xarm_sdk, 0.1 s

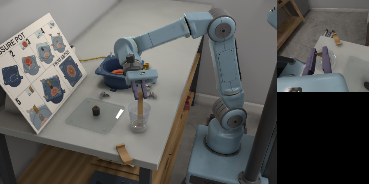R 368 325 141, -44 79 -43, 87 49 1, 17. Camera 132 1173 732, 22 -81 -55, -96 -29 3
arm.set_servo_cartesian([367.6, 324.5, 141.2, 179.2, -64.5, 120.2])
arm.set_gripper_position(199)

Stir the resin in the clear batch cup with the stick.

arm.set_servo_cartesian([380.4, 328.3, 141.2, 179.1, -64.6, 120.3])
arm.set_gripper_position(6)
